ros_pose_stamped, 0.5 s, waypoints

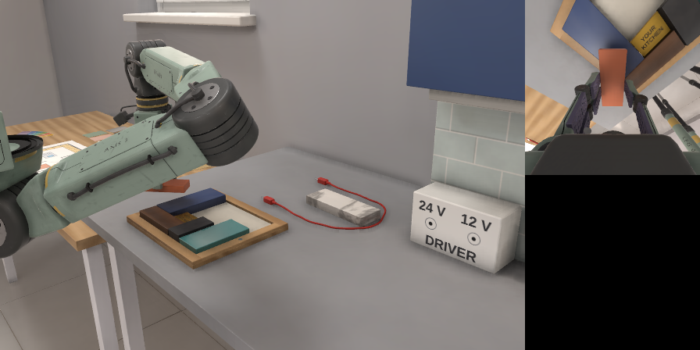R 544 108 84, 0 0 -100, -77 -64 0, 39. Base. Camera 81 -798 442, 59 73 -34, 76 -64 -4
pose: {position: {x: 0.5440, y: 0.1079, z: 0.0842}, orientation: {x: -0.906, y: 0.423, z: 0.000, w: 0.000}}
gripper: {position: 0.0386}
base: {forward: 0.0000, left: 0.0000, turn_left: 0.000}

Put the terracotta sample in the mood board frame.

pose: {position: {x: 0.5688, y: 0.0273, z: 0.0826}, orientation: {x: -0.772, y: 0.636, z: 0.000, w: -0.004}}
gripper: {position: 0.0277}
base: {forward: -0.0001, left: -0.0002, turn_left: 0.000}
